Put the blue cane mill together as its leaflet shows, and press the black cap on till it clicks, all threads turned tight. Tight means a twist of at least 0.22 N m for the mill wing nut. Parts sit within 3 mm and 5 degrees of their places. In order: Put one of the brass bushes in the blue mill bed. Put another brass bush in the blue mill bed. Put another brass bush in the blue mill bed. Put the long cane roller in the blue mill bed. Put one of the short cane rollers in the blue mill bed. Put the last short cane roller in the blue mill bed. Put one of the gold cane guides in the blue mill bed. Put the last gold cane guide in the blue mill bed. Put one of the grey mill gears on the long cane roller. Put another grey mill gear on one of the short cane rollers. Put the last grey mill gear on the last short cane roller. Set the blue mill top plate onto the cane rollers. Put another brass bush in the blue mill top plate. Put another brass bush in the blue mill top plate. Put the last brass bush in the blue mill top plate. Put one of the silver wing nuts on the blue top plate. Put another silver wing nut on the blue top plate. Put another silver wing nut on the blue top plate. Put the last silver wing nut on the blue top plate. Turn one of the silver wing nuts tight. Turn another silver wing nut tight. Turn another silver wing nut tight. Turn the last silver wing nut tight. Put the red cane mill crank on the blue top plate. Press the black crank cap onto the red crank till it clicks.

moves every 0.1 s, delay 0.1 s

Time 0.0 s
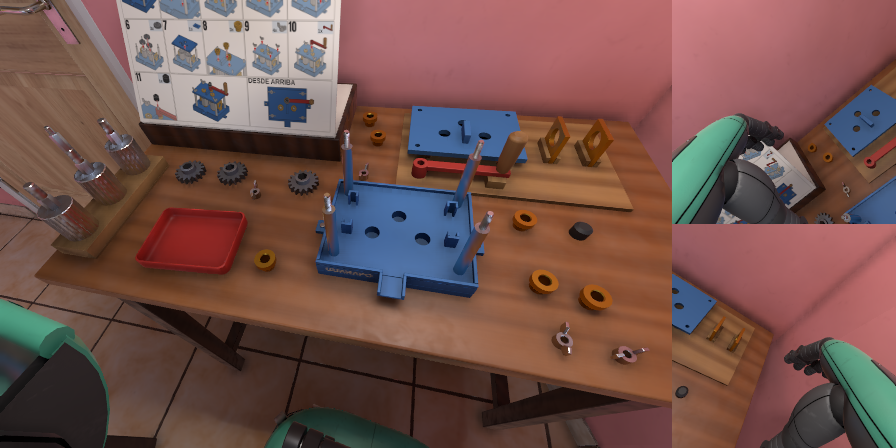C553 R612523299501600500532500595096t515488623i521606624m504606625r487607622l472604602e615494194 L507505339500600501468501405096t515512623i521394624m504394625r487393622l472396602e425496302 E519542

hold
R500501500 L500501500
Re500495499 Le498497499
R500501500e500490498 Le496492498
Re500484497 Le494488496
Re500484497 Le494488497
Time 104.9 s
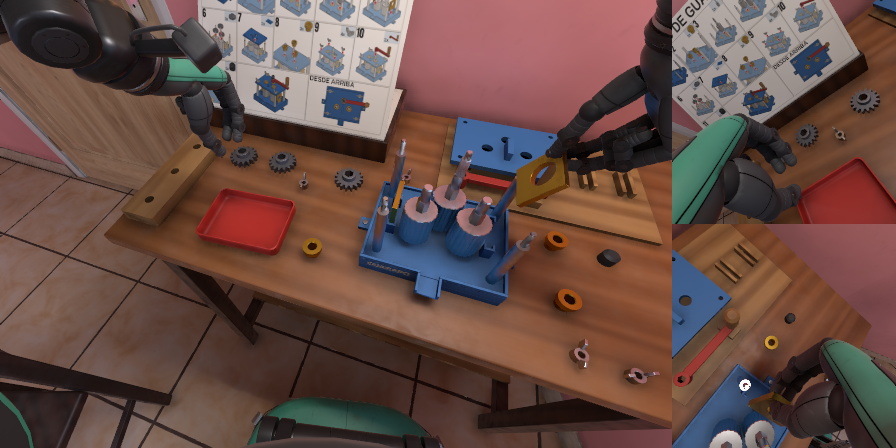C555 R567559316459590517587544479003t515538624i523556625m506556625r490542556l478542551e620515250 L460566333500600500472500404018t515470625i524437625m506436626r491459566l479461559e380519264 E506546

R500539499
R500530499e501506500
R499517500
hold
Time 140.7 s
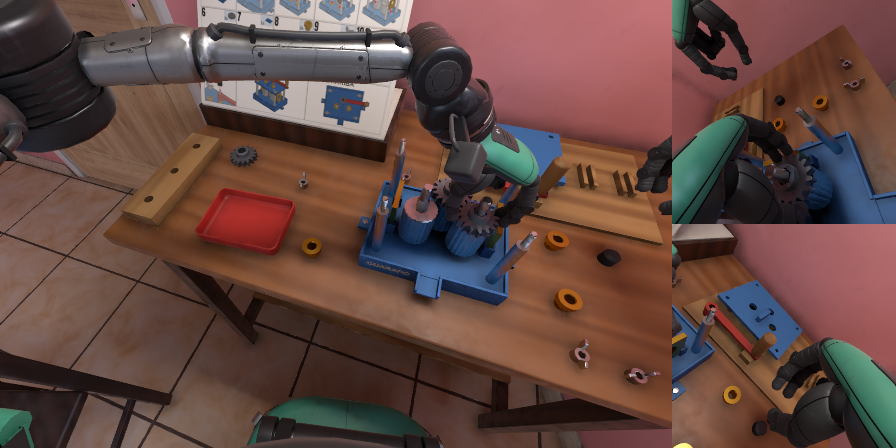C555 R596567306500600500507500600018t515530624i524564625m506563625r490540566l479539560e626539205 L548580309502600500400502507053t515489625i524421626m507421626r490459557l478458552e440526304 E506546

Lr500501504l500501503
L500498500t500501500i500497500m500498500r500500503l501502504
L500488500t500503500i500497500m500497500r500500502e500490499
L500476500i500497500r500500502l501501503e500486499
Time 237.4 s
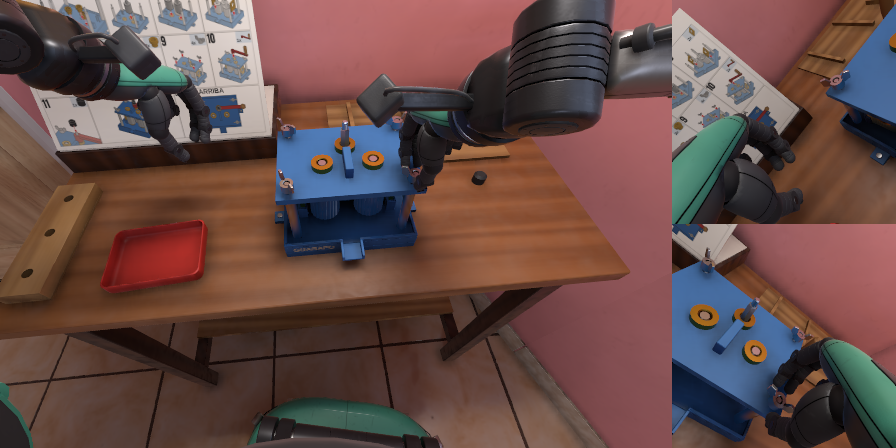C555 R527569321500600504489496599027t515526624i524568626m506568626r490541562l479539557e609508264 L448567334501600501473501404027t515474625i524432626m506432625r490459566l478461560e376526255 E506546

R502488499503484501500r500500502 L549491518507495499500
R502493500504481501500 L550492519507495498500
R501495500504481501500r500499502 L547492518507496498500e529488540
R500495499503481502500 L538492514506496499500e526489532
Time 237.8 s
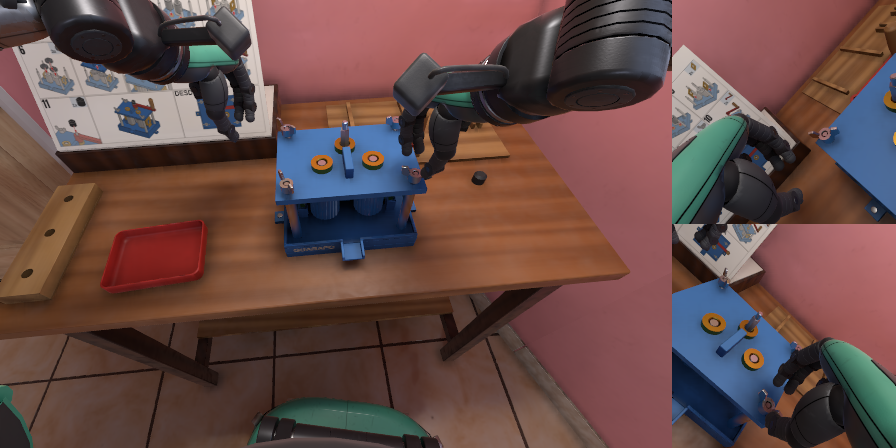C555 R527564321498600507474492596027t515526624i524568626m506568626r490541565l479539559e613509258 L464563340502600509478509403027t515474625i524432626m506432625r490459566l478461560e384521272 E506546

R501495499503481502500 L528492510505497499500e520490522
R501495499503481502500 L515494505503498499500
R501495499503481502500e507503488
R501494499503482503500e505504490 L500499500501500500500
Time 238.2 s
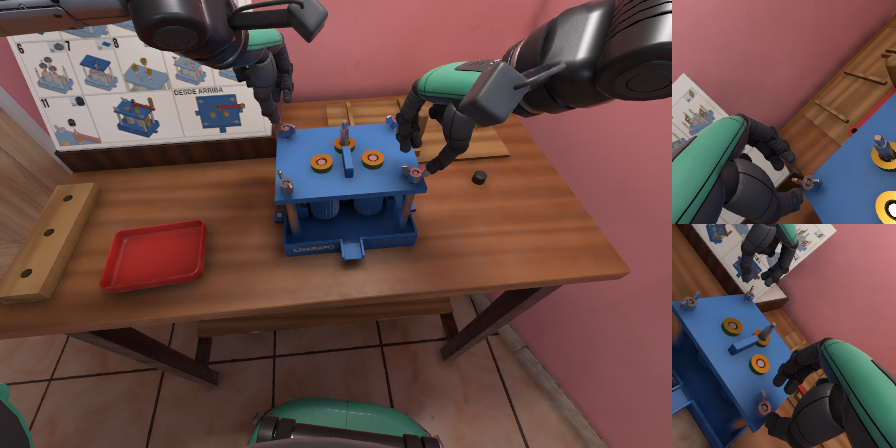C555 R527562321493599511447487584027t515526624i524568626m506568626r490540566l479539559e617513253 L478560346503599516484517403027t515474625i524432626m506432625r490459566l478461560e393517282 E506546

R501492500502484503500
R501495500501489502500
hold
hold
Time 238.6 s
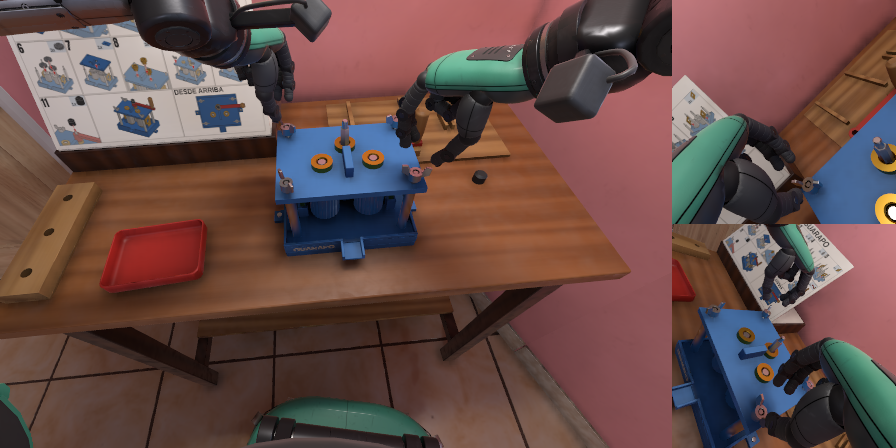C555 R527559321488599512430483570027t515526624i524568626m506568626r490540566l479539559e620514249 L478560346503598517484518403027t515474625i524432626m506432625r490459566l478461560e393517282 E506546

hold
hold
Rt515505500i501510501m501505501r500500501
Rt540524492i502535497m501525504r500498514l500499504
Rt549544477i503561482m500557496r496524546l497508529
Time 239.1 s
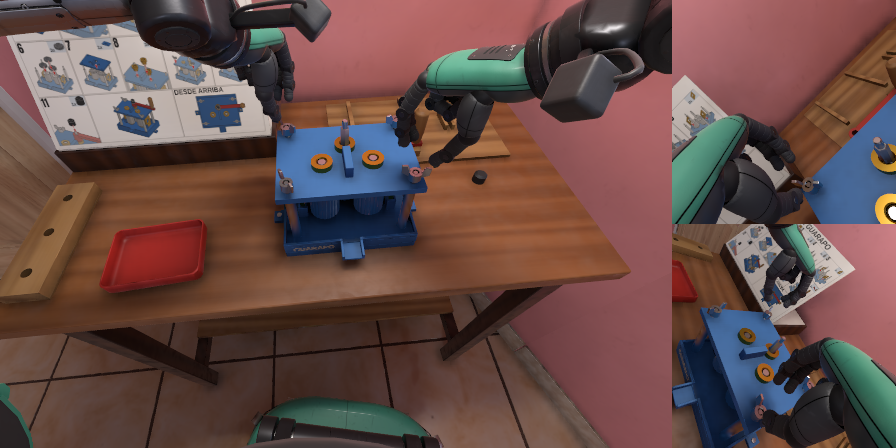C555 R527559321487598512430483569028t519527624i524571626m506569626r490540567l479539559e620514249 L478560346503598517484518403027t515474625i524432626m506432625r490459566l478461560e393517282 E506546

Rt534557461i502558474m498569482r493575547l487543544
Rt501557456i500536477m497556473r492604511l478576524
Rt489536472m498528479r496578484l482569498
Rt491515488m499506494r500525487l493533488
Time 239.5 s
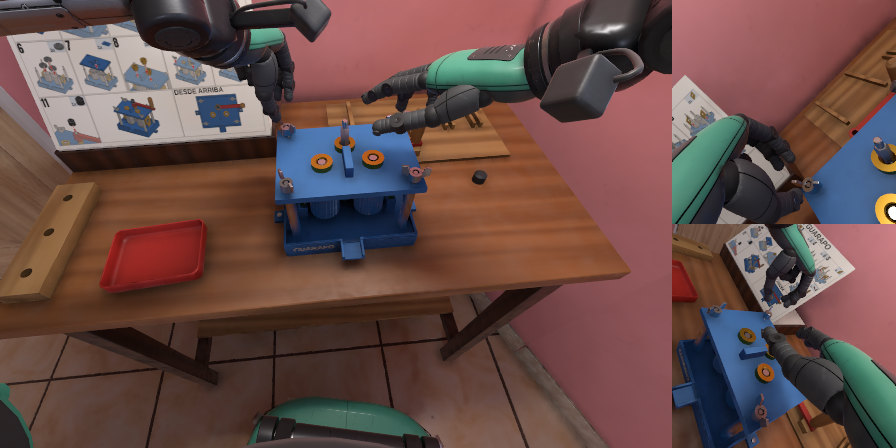C555 R527560321487598512430483569034t566595580i526639601m505649608r482628612l461597603e620514249 L478560346503598517484518403027t515474625i524432626m506432625r490459566l478461560e393517282 E506546

Rt499498502i497491509m500491508r501501499l499509493
Rt497485510i491462525m499456522r501479512l500496503
Rt488472513i490430527m500412505r504431511l507462512
Rt476461507i495422513m502409466r506408476l517429493
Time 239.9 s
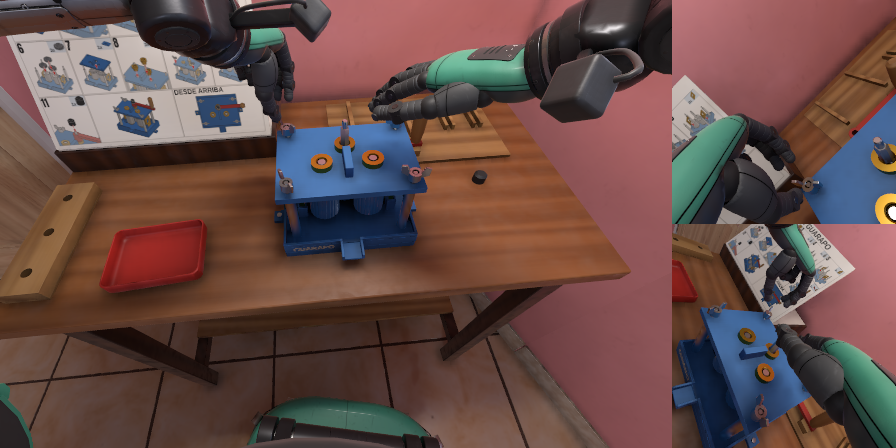C555 R527560321487598512430483569011t557593584i519617619m504620624r483624613l458611595e620514249 L478560346503598517484518403027t515474625i524432626m506432625r490459566l478461560e393517282 E506546

Rt470459496i500449501m503444449r506431451l518435466
Rt476470493r503473458l506465460
Rt487484495i500495499
Rt494494498m500499497r500499494l503500493
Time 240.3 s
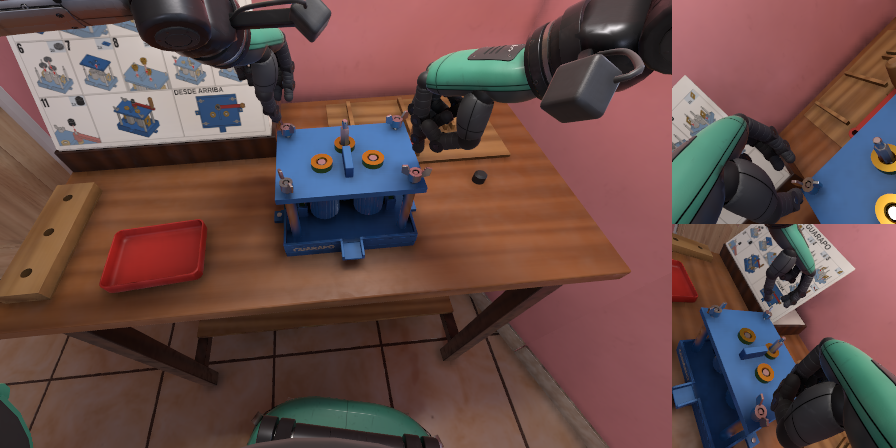C555 R527560321487598512430483569000t528551584i517553626m506544578r490540573l475538570e620514249 L478560346503598517483518403027t515474625i524432626m506432625r490459566l478461560e393517282 E506546

Rt497497498i500495499r500501495l501501496
Rr500501496l501501496 Lt515494500i501488501m500495502r500501501
Lt539476492i502463497m500479505r500500517l500500504
Rl500500499 Lt549457477i503442484m500449499r496473548l497492530
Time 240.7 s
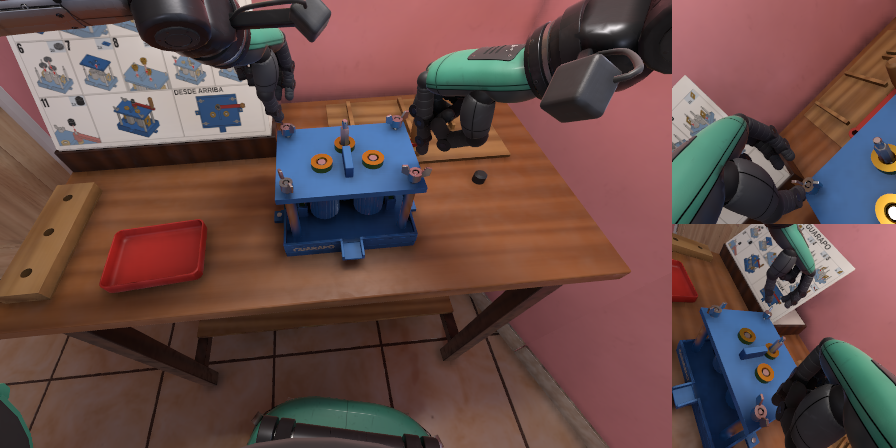C555 R527560321487598512430483569000t521544580i517547624m506543575r490540566l478539560e620514249 L478560346503598517484518403029t525471625i524424627m506429627r490460568l478461560e393517282 E506546

Lt534444461i501445476m498427479r493421545l487457544
Lt502443456i500463476m498441473r493403513l478425523
Lt487462470i500483485r497426482l483432498
Lt490485488i500497497m500495495r500478488l493467488
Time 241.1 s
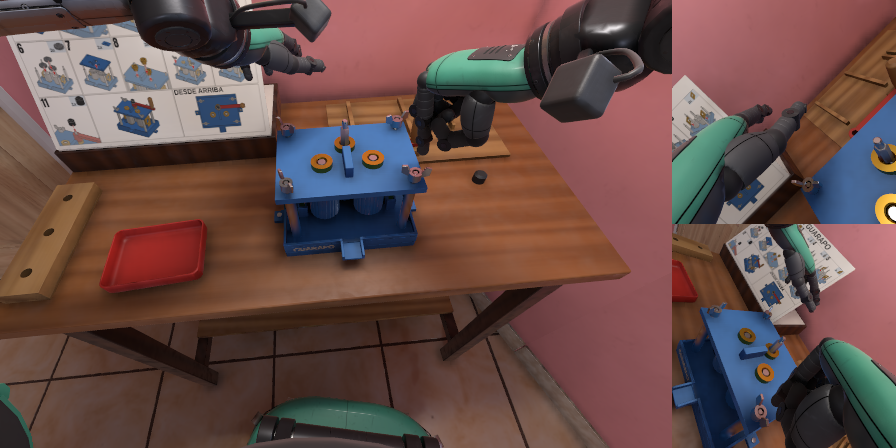C555 R527560321487598512430483569000t521544580i517546624m506543575r490540566l478539559e620514249 L478560346503598517483518403033t567405579i526361602m505352608r483374613l461403602e393517282 E506546

Lt497500501i497511510m500508507r500497498l499491494
Lt499514510i491540526m499545522r501520512l500504503
Lt490528514i491570526m500588504r504569510l507536512
Lt478540509i496577512m502591465r506592475l517570494
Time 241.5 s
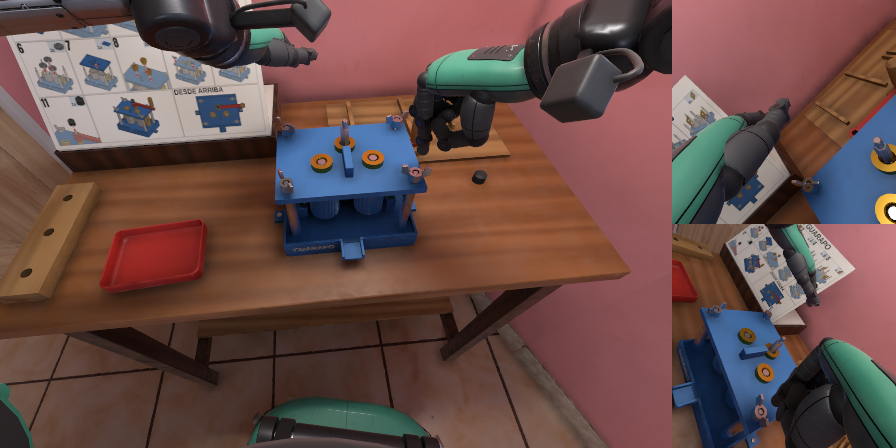C555 R527560321487598512430483569000t521544580i517546624m506543575r490540566l478539559e620514249 L478560346503598517483518403017t558401579i522373613m504365617r483367609l458386593e393517282 E506546

Lt468544496i499549501m502555449r506569450l517564467
Lt477530493r503526455l505537460
Lt487516495i500504499
Lt493505498i500503499m500501497r500500494l503501493
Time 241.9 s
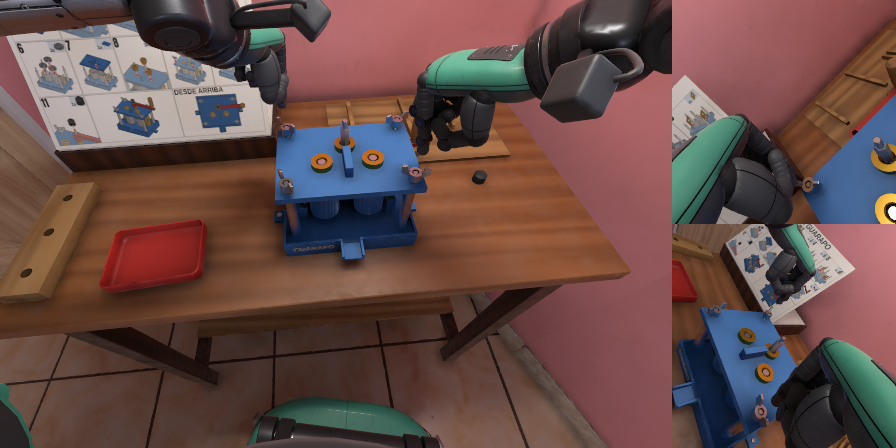C555 R527560321487598512430483569000t521544580i517546624m506543575r490540566l478539559e620514249 L478560346503598517484518403000t526452582i517446626m506456576r490460570l476462567e393517282 E506546

R500501501 L501501500t497502499l501499495
R503506506 L505506504t498502499i500503499
R506513512 L510512507
R507516513 L511514508
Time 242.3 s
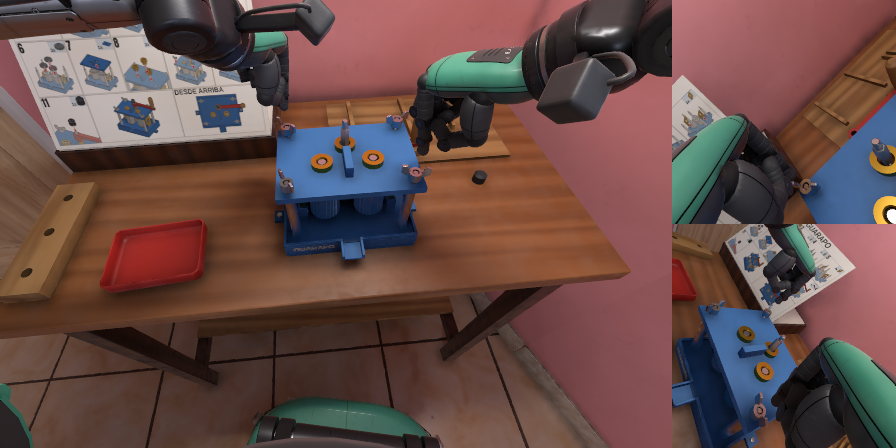C555 R528561322487598512430483569000t521544580i517546624m506543575r490540566l478539559e620515250 L480561347503598517484518403000t522455581i517451625m506457575r490460566l477461560e394517283 E506546

R505516511 L509514506
R502515505 L504513503
R501513501 L501512499
R503508496 L501507494
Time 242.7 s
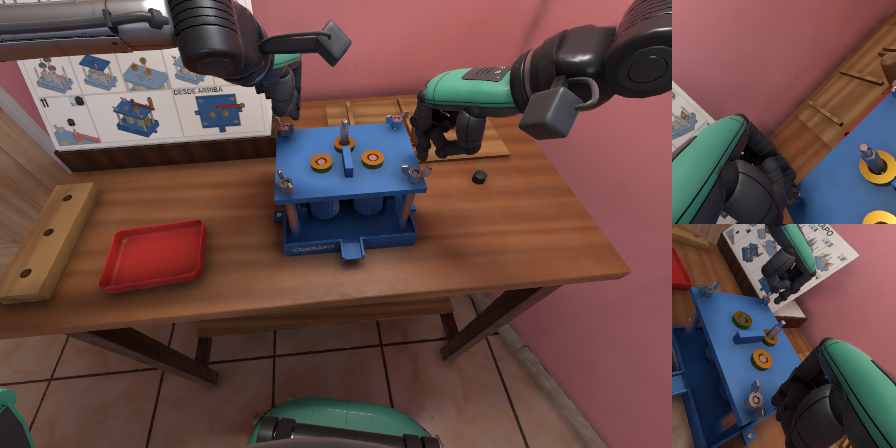C555 R529567326487599512430483569000t521544580i517546624m506543575r490540566l478539559e619517251 L482566349503598517484517403000t521456580i517452625m506457575r490460566l478461560e397519286 E506546

R507502494 L503502490
R508500491 L503499489
R506499489 L500500488
R501500488 L496500489
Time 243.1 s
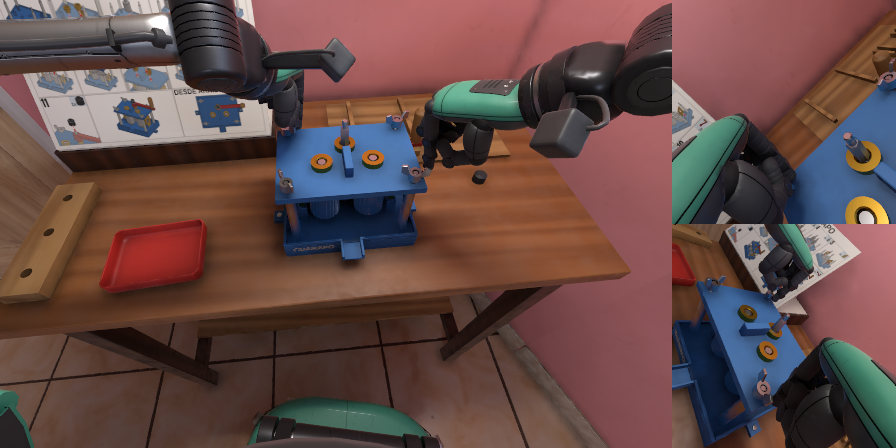C555 R532569324487598512430483569000t521544580i517546624m506543575r490540566l478539559e621519249 L483568346503598517483518403000t521456580i517452625m506457575r490460566l478461560e396520286 E506546

R498500488 L493500490i500502500
R495500487 L491500492i500502499
R493499488e500496499 L488500494i501503499
R489499490 L487499497
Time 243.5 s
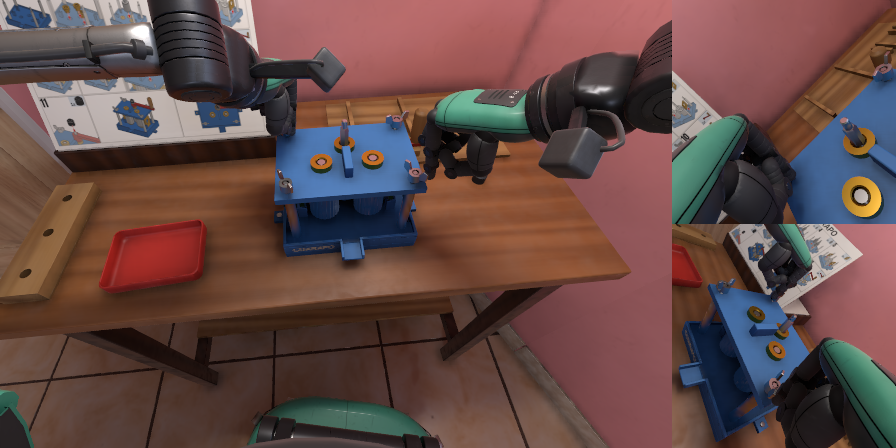C555 R531569318487598512430483569000t521544580i517548624m506543575r490540566l478539559e622519245 L481568342503598517483518403000t521456580i517452625m506457575r490460566l478461560e394520283 E506546

R487499493i500501500 L486499500
R486501496 L487500504i499499500
R487500501 L488500508
R488500505i500503501 L490500510i499499500
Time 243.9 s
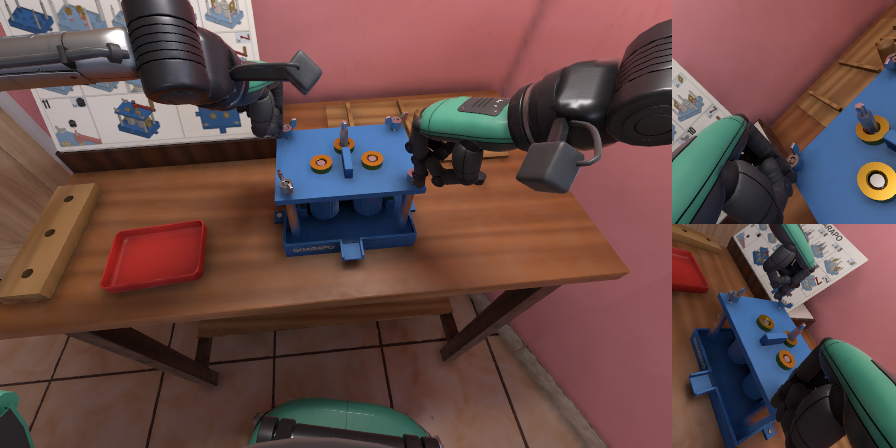C555 R526570316487598512430483569000t521543580i518544623m506543575r490540566l478539559e621518248 L476569342503598517483518403000t521456580i518455624m506457575r490460566l478461560e390521280 E506546

R491500508i499506502 L494500511
R493500510 L498500512
R496500512i499504501 L502500512e506497506
R500500513i499505502 L505500511e507495507
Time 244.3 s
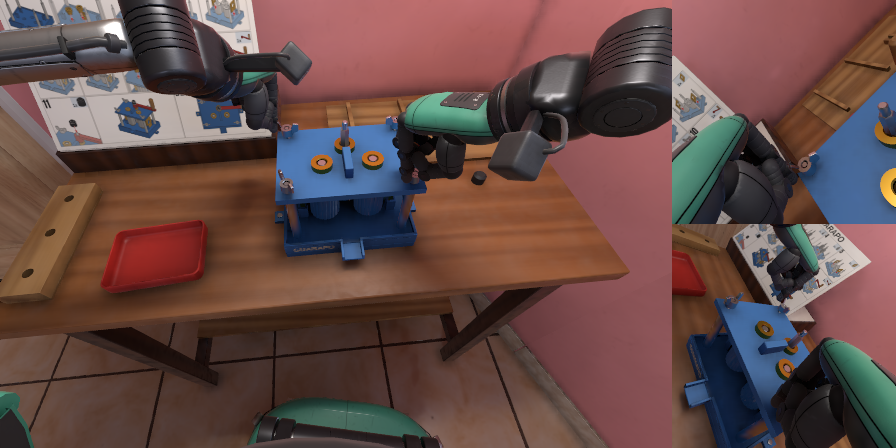C555 R523570319487599512430483569000t521543580i518545624m506543575r490540566l478539559e619517253 L474569346503598517483517403000t521457580i518457623m506457575r490460566l478461560e390522280 E506546

R503500513 L508500510i499496502
R507500512 L511500507i499495502
R510500511i499506502 L513500504i499494502
R512500508i499506502 L514500500i498492502
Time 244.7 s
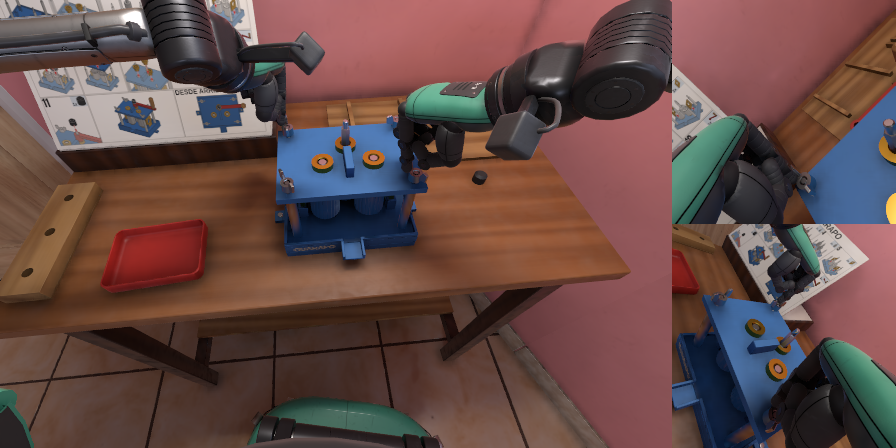C555 R525570324487599512430483569000t521544580i518546624m506543575r490540566l478539559e618517255 L477568350503598517484518403000t521456580i518455624m506457575r490460566l478461560e393520283 E506546

R513500505i499505501e503499494 L515501497i499493502
R514500501 L514500494i499494502
R514500498 L512500491
R511500493 L508500488i499499500
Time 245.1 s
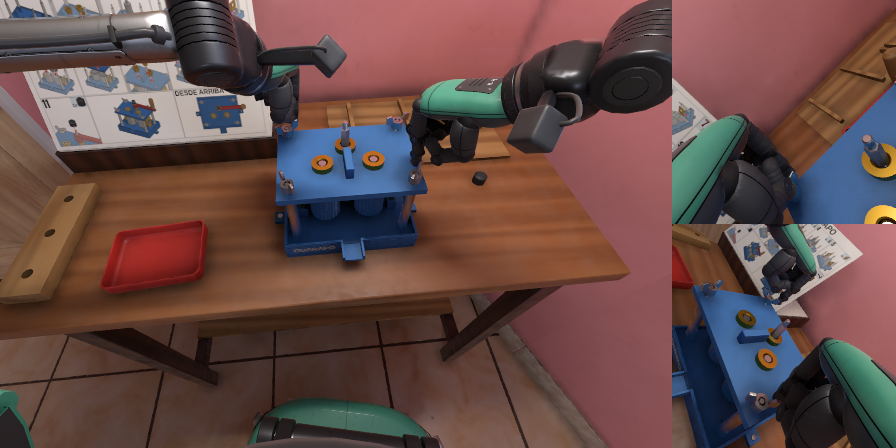C555 R529570325487598512430483569000t521544580i517551625m506543575r490540566l478539559e619517252 L482569349503598517484518403000t521456580i516447626m506457575r490460566l478461560e396520285 E506546

R508500490 L504500487i500499500
R505500489i500501500 L500500487i500501500
R502500488 L497500488i501508498
R499500487i499500500 L493499490i502511497
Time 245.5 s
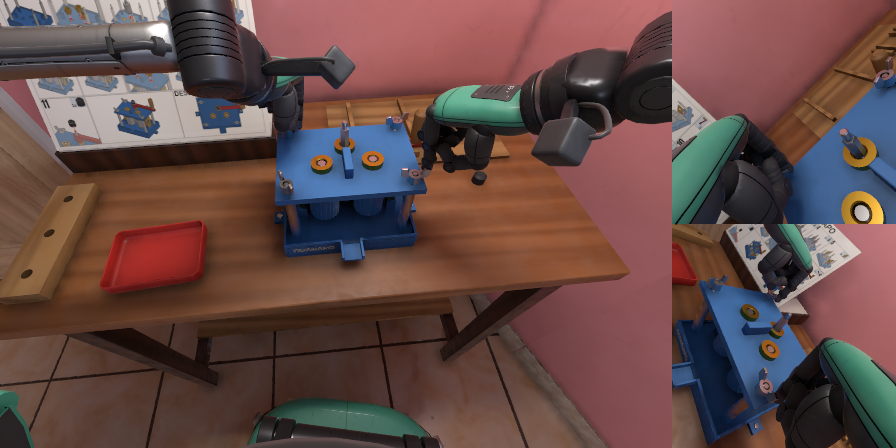C555 R532570322487598512430483569000t521544580i517551625m506543575r490540566l478539559e621519248 L483569344503598518484518403000t521456580i516442627m506457575r490460566l478461560e396520285 E506546

R495499486i500499500 L490499492
R492499488 L487499494i501507498
R489500490i500497498 L486499497i501506498
R487500493i501496498 L486500501i500504499
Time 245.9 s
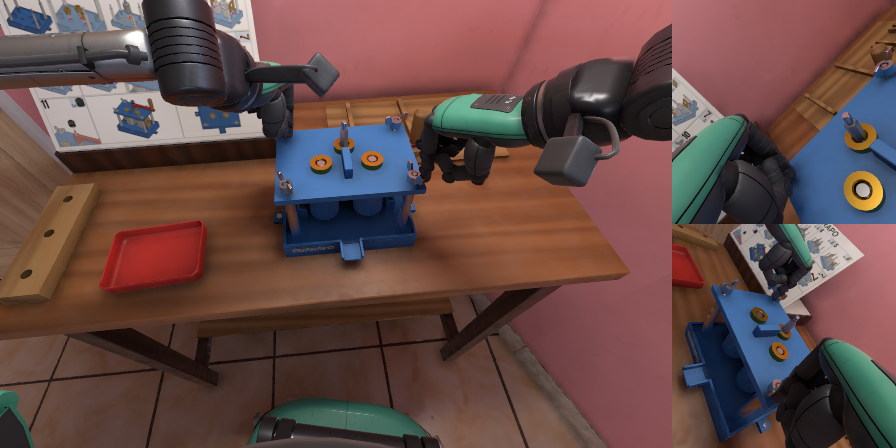C555 R530570318487598512430483569000t521544580i517551625m506543575r490540566l478539559e622519246 L479569341503598517483518403000t521456580i517450625m506457575r490460566l478461560e392521282 E506546

R485500496i500498499 L486500505i500503499
R486500501i500499500 L488500508
R488500505i500501501 L490500510i500499500
R491500508 L495500512i499499500
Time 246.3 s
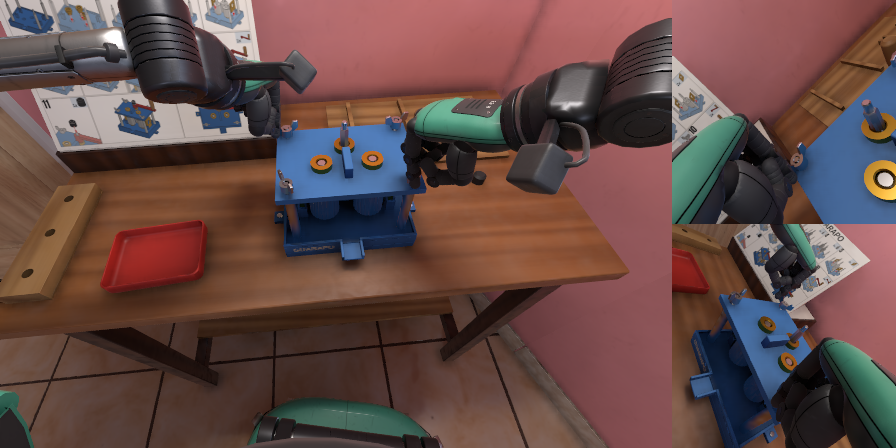C555 R525570317487598512430483569000t521544580i518544623m506543575r490540566l478539559e620518249 L475569343503598517483518403000t521456580i518456623m506457575r490460566l478461560e390522279 E506546

R493500510i500501500e493494512 L498500513i500499500
R497500512 L502500512e506497506
R500500513i499503501 L505500511e507495507
R504500513i499505502 L509500509i499497501
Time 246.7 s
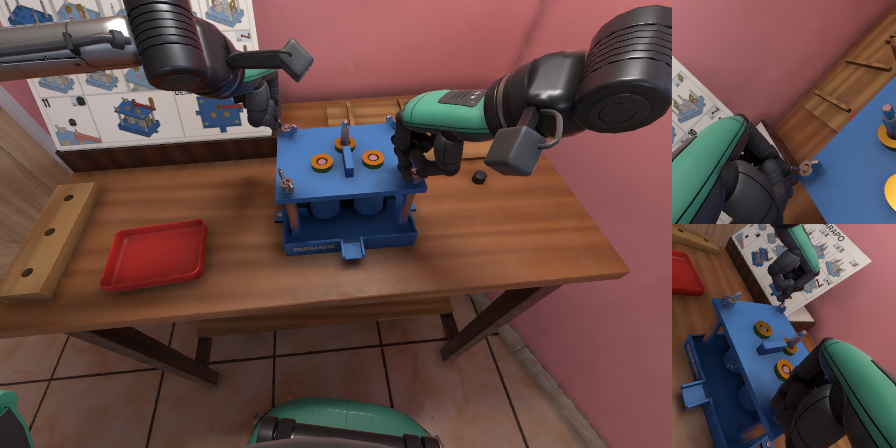C555 R523570321487599512430483569000t521544580i518542622m506543575r490540566l478539559e618516254 L475569348503598517483517403000t521457581i518457623m506457575r490460566l478461560e390521280 E506546

R507500513 L512500507i499496501
R511500511i499505502 L514500503
R513500509i499505503 L514500500i499495502
R515500506i499506503 L515501497i499495502
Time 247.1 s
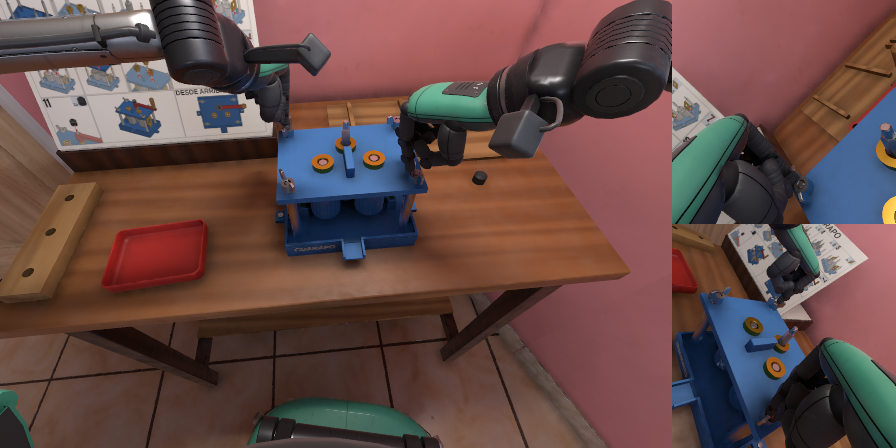C555 R526570325487598512430483569000t521544580i518545623m506543575r490540566l478539559e618517255 L479569350503598517484518403000t521457580i518455623m506457575r490460566l478461560e394520284 E506546

R514501502 L514501494i499494502
R510500499i499501500 L510500494i499496501
hold
Ri500498499 Li500501500
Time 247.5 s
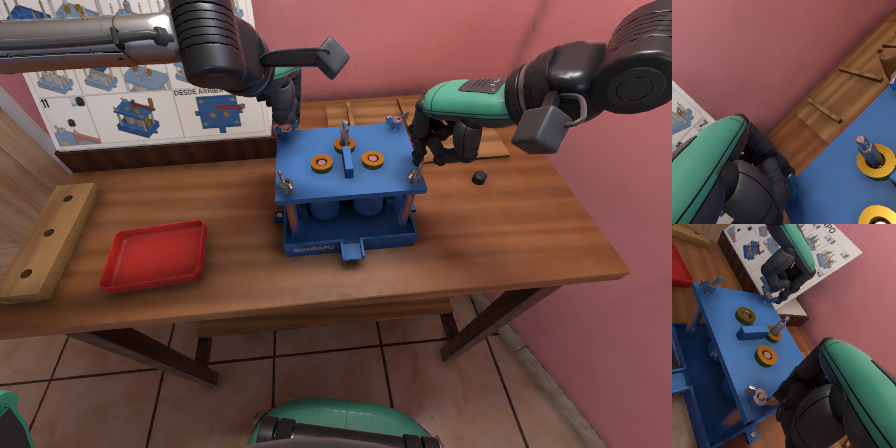C555 R530570325487598512430483569000t521544580i517551625m506543575r490540566l478539559e619518251 L482569348503598517484518403000t521456580i517448626m506457575r490460566l478461560e396520286 E506546

Ri499500500
Li500502499
R501500498 Li500501499
R504500496i500499499 L502499495
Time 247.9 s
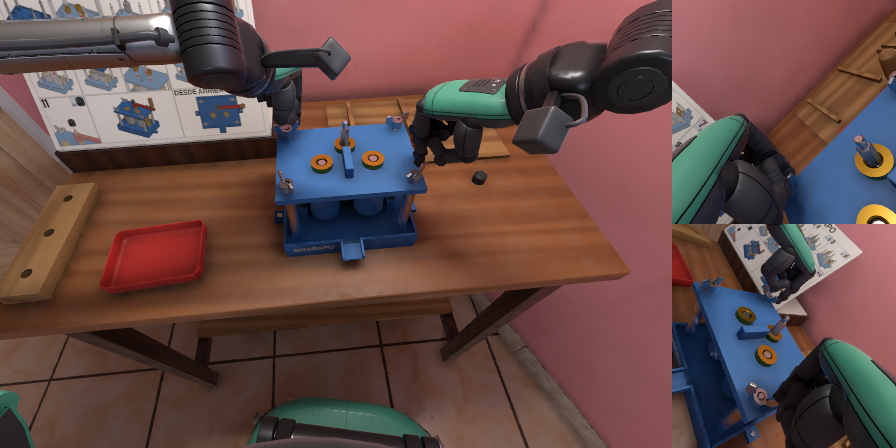C555 R530570325487599512430483569000t521544580i517550625m506543575r490540566l478539559e619518251 L483569348503598517484518403000t521456580i517448626m506457575r490460566l478461560e397520286 E506546

R507500494i500498499 L504499491i500502499
R507500491i500497499 L503499488i500504499
R505499488 L501499487i500505499
R502499487 L496499488i501506499
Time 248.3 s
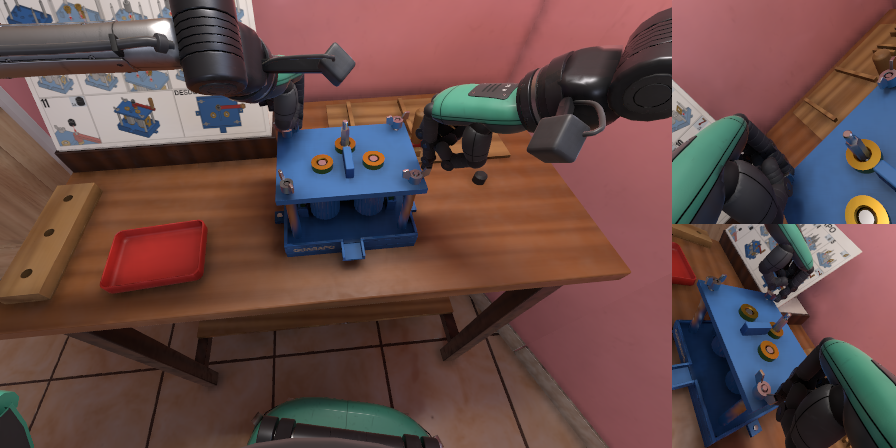C555 R532570323487598512430483569000t521544580i517549625m506543575r490540566l478539559e621519248 L483569345503598517483518403000t521456580i516446626m506457575r490460566l478461560e397520286 E506546

R499499487i500499500 L493500489
R495500487i500498499 L490500492
R491500488 L488500494i501508497
R489500491 L486500498i501508497
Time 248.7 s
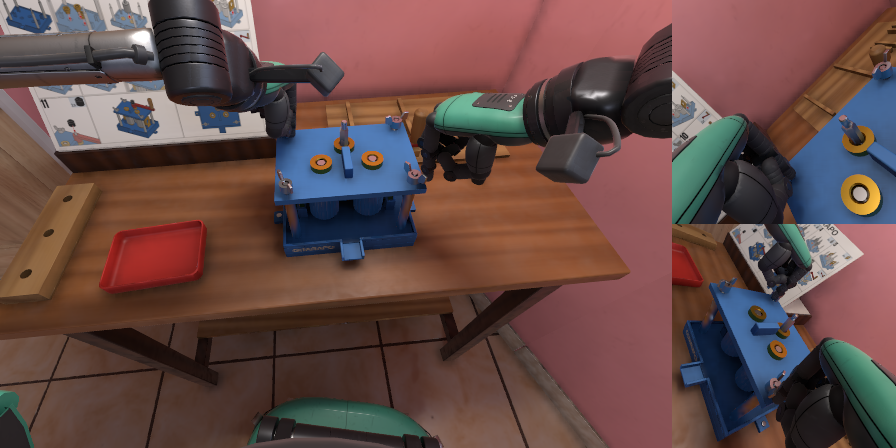C555 R531570318487598512430483569000t521544580i517549625m506543575r490540566l478539559e622520246 L480569342503598517483518403000t521456580i517450625m506457575r490460566l478461560e393521283 E506546

R487499494i499500500 L486500501
R486500498i499502501e495493511 L487500505i500501500
R486500501i499501501 L488500508i500499500
R488500505i499500500 L491500511
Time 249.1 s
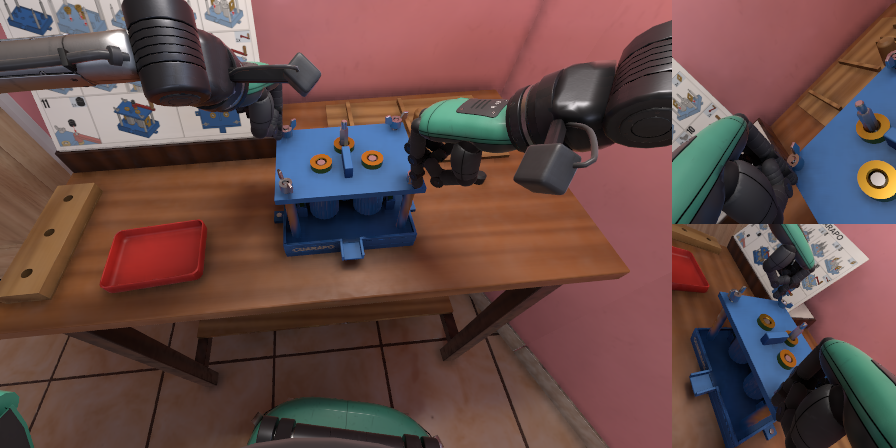C555 R527570317487598512430483569000t521544580i517547624m506543575r490540566l478539559e621518248 L476569342503598517483518403000t521457580i518457623m506457575r490460566l478461560e390522280 E506546

R491500508i499500500 L495500512i499499501e500497500
R494500511i500501500 L499500512i499498501
R497500512i499503501 L503500512i499497501
R501499513i499506502 L506500511
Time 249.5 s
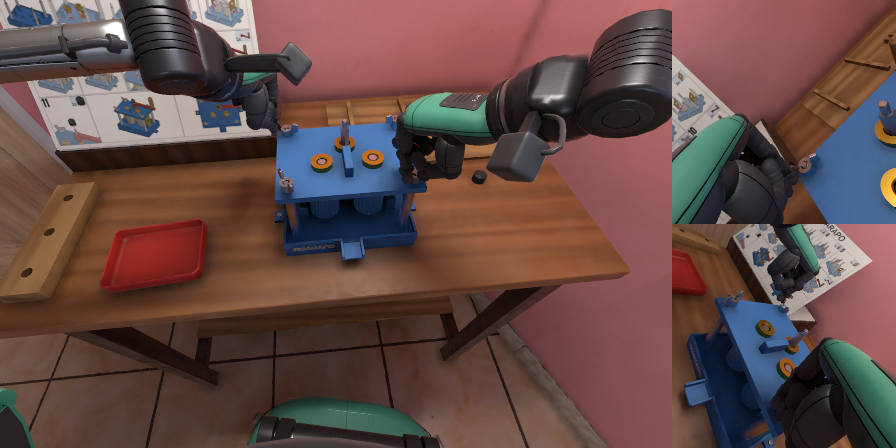C555 R523570320487599512430483569000t521544580i518542622m506543575r490540566l478539559e618517253 L474569347503598517483517403000t521456580i518457623m506457575r490460566l478461560e390521280 E506546

R504500513 L509499509
R507500512i499506502 L512499506i499497501
R510500511i499506502 L514500503i499496502
R513500508 L515500500
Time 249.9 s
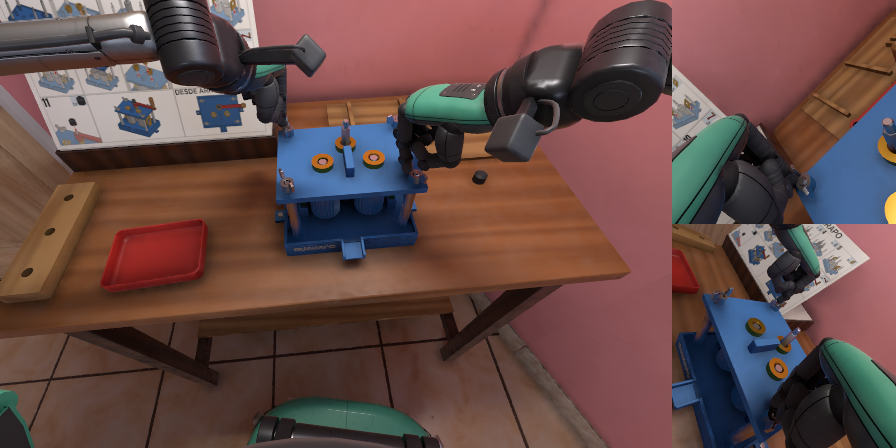C555 R524570324487599512429483569000t521544580i518545623m506543575r490540566l478539559e618517255 L477569350503598517484517403000t521457581i518457623m506457575r490460566l478461560e393521283 E506546

R515500504i499505501 L515501496i499495502
R515500500i499505501 L513500492i499496501
R513500496 L511500489i499497501
R510500493i501494498 L507500488i499499500
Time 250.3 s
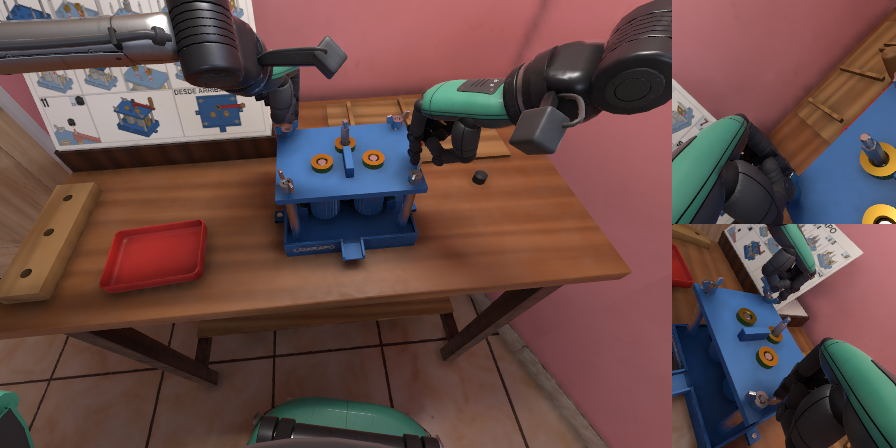C555 R530570325487598512430483569000t521544580i516556626m506543575r490540566l478539559e619518252 L482569348503598517484518403000t521456580i517450625m506457575r490460566l478461560e396520285 E506546

R508500490i501490497 L504500487
R504500488i502488496 L500500487i500501500
R501500487i502489497 L497500487i501507498
R498500487i502490497e502497494 L493500489e494497493
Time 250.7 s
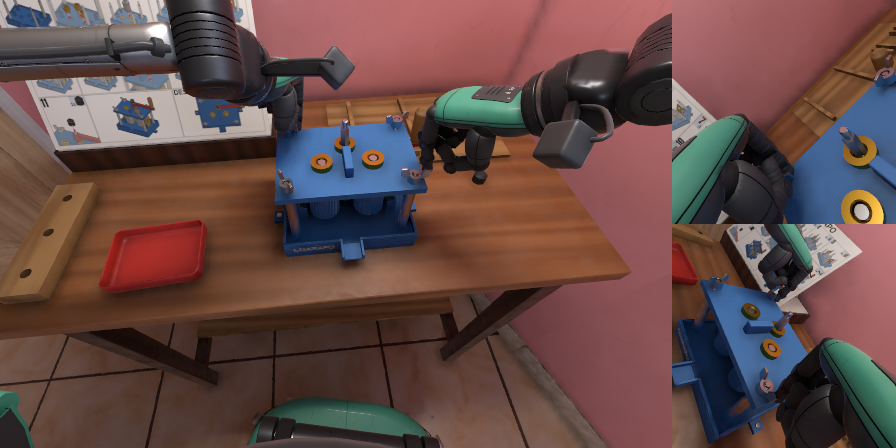C555 R532570321487598512430483569000t521544580i517550625m506543575r490540566l478539559e621519247 L483569344503598518484518403000t521456580i516444627m506457575r490460566l478461560e396520285 E506546

R495499487i502491496 L490500492
R491499489i501493496 L487499495i501507498
R488500491i501494497 L485499498i500504499
R487500495 L485500502i500504499
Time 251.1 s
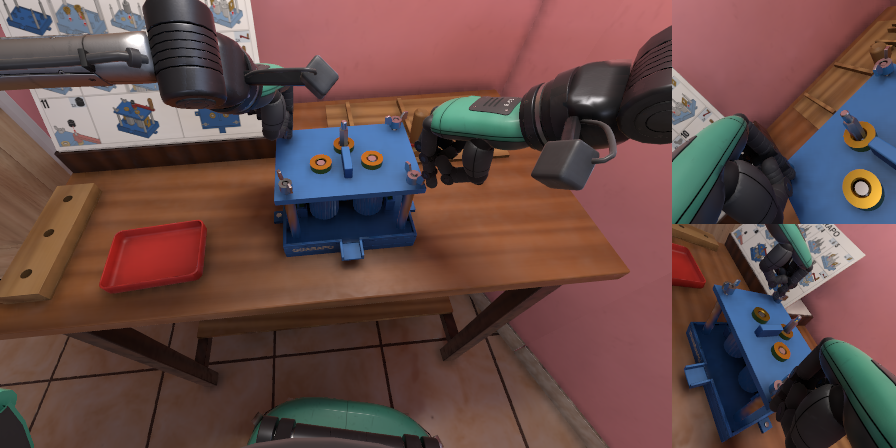C555 R530570318487598512430483569000t521544580i519539620m506543575r490540566l478539559e622519246 L480570341503598517483518403000t521456580i517450625m506457575r490460566l478461560e392520282 E506546

R487500499i499503502 L486500506i500503499
R488500503i499507504 L489500509
R490500506i499506503 L492499511
R492500508i499505502 L496500512i499498501
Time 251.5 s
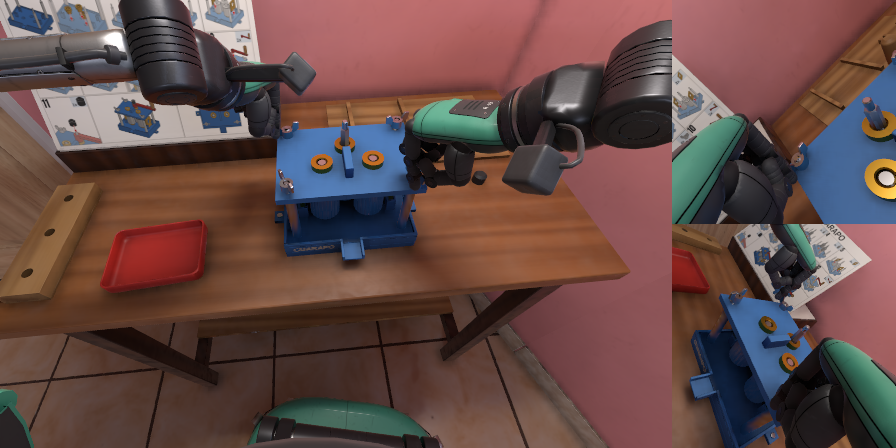C555 R525571317487598512430483569000t521544580i518542622m506543575r490540566l478539559e620518250 L475570343503598517483518403000t521456580i518456623m506457575r490460566l478461560e390521279 E506546

R495500510i499504501 L499500512
R498499512i499502501 L503500511
R501499512 L506500511
R505500512 L510500508
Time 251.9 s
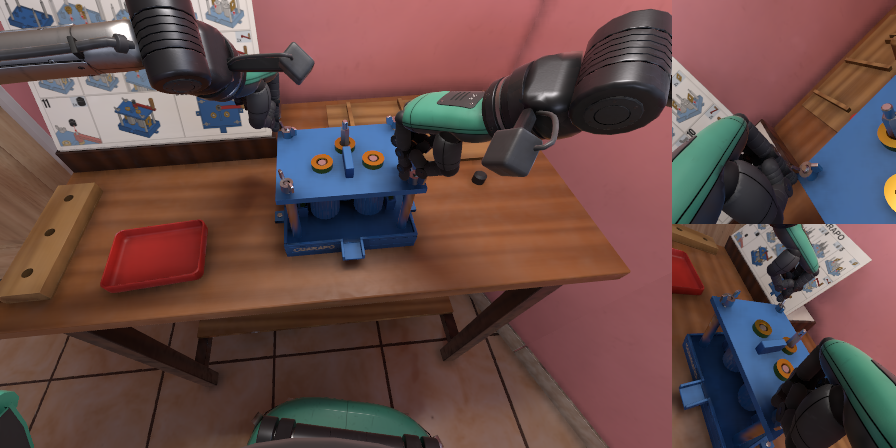C555 R523570321487599512430483569000t521544580i517547624m506543575r490540566l478539559e618517254 L475570348503598517483517403000t521456580i518456623m506457575r490460566l478461560e391521280 E506546

R508500510 L512500506i499497501
R510500509 L513500502i499497501
R512500506 L514500499i499496501
R514500504 L514500495i499496501
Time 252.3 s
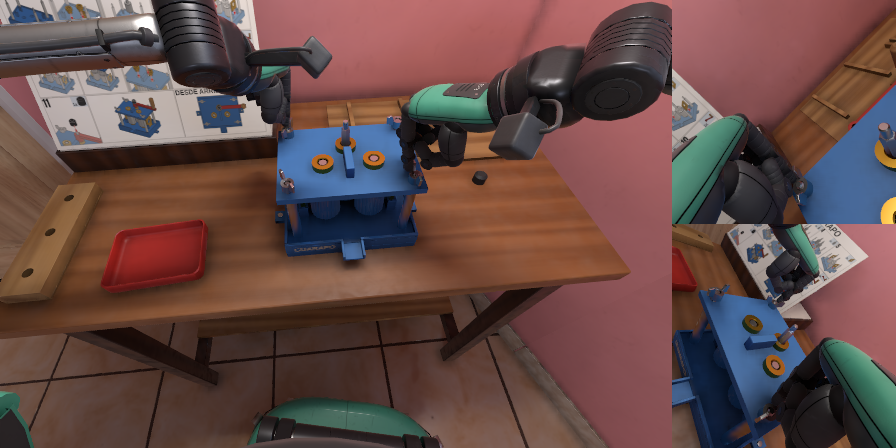C555 R526571325487598512430483569000t521544580i517548624m506543575r490540566l478539559e618518254 L479570350503598517484518403000t521456580i517454624m506457575r490460566l478461560e394521284 E506546

R514500500i500499500 L513501493i499496501e508496506
R513500496 L511501490i499495501
R510501492 L507500487
R508501489 L502500486
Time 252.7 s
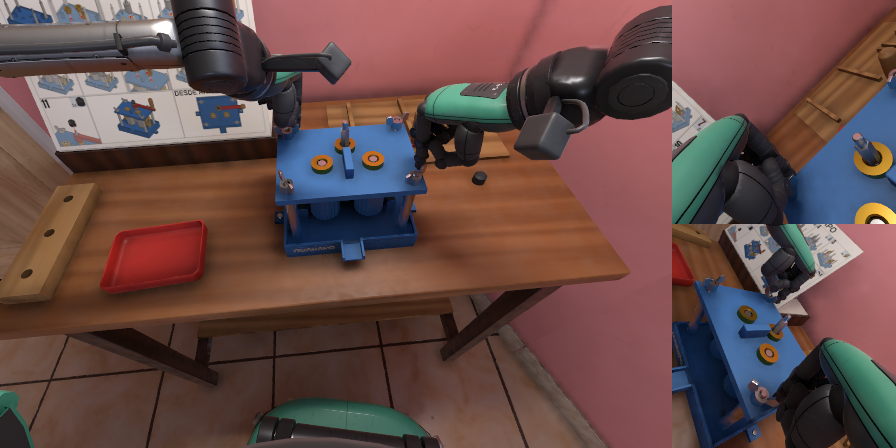C555 R531571325487598512430483569000t521544580i517549625m506543575r490540566l478539559e620519251 L483570347503598517484518403000t521456580i517451625m506457575r490460566l478461560e397520286 E506546

R505500488 L500500487
R502499491i501497499 L499500491
hold
Li499500500
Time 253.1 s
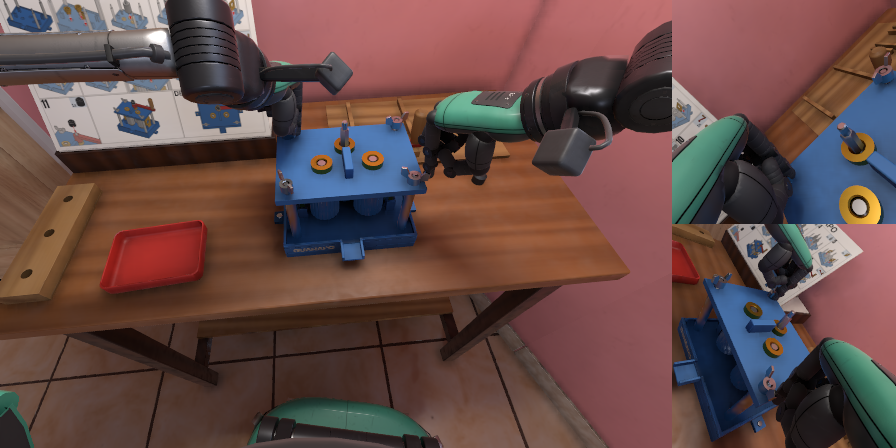C555 R532571321487598512430483569000t521544580i517548625m506543575r490540566l478539559e622520247 L483570344503598518484518403000t521456580i517449625m506457575r490460566l478461560e396520285 E506546

hold
Li500502499
R500500496 L498500496i500504499
R499501493i499500500 L497500494
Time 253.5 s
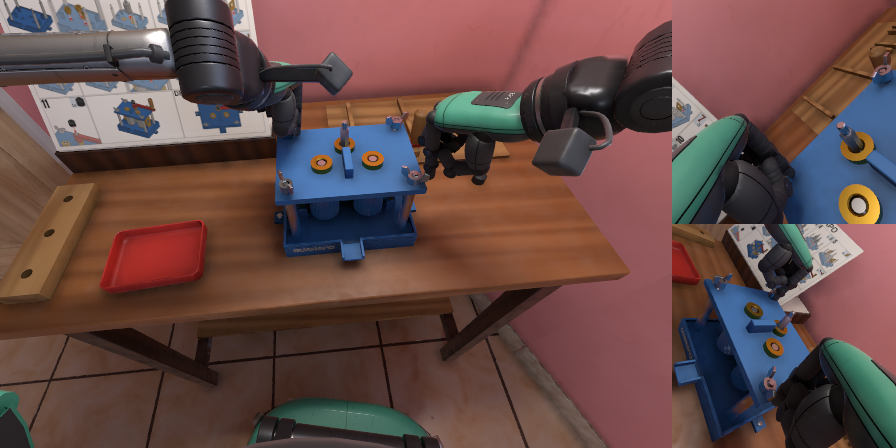C555 R532571321487599512430483569000t521544580i518547624m506543575r490540566l478539559e622520247 L483570344503598517483518403000t521456580i517449626m506457575r490460566l478461560e395520285 E506546

R498500491 L496500493i500504499
R497500492e502497497 L495500494i501505498
R496499493 L494500495i501506498
R495500494 L493500496i501505498
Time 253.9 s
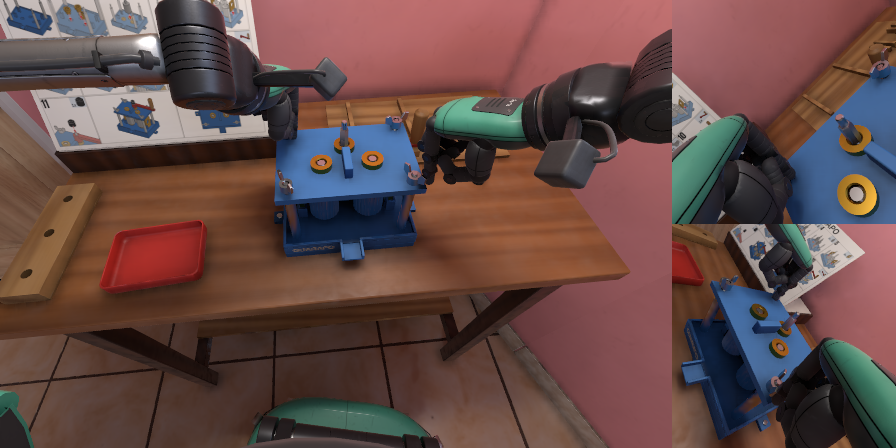C555 R532571319487598512430483569000t521544580i517548625m506543575r490540566l478539559e622520245 L482570342503598517483518403000t521456580i517449625m506457575r490460566l478461560e394521284 E506546

R495500494 L492499497
R494500495 L492499498i500502499
R496499496 L493499499i500501499
Li500501499
